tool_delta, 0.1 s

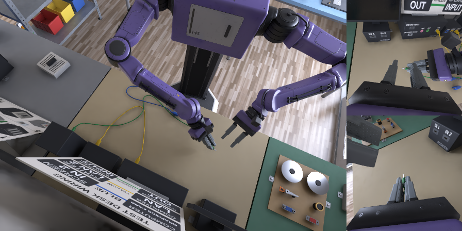R 215 809 211, 55 65 -52, -69 1 -73, 10. L 265 720 209, -55 64 -53, -69 0 72, 36. Base. Camera 869, 6 92 39, 100 -6 0

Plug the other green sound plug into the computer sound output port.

R508557445470495527490 L500500500 B500500500
